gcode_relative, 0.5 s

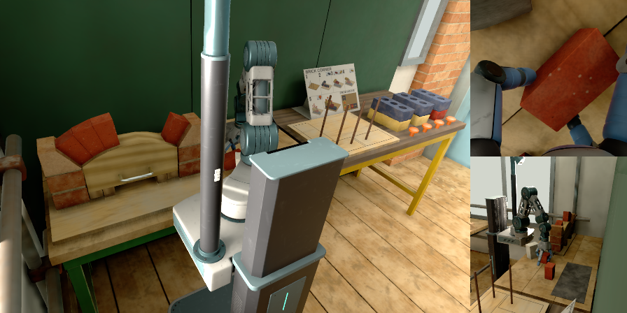R 414 -218 17, 0 0 -100, 100 -1 0, 50, tips 0 -35 157, 120 0 142, 0 34 157, -120 0 141. Base. Camera -562 424 783, 71 -45 -55, -50 -86 7

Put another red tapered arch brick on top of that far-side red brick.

G91 G1 X-0.3 Y0.1 Z40.3 A0.0 B0.0 C0.0 S35.0
M100 (thumb) 0.0 3.4 -1.4
M100 (index) -10.0 0.0 7.0
M100 (middle) 0.0 -4.0 -2.5
M100 (ring) 10.3 0.0 7.1
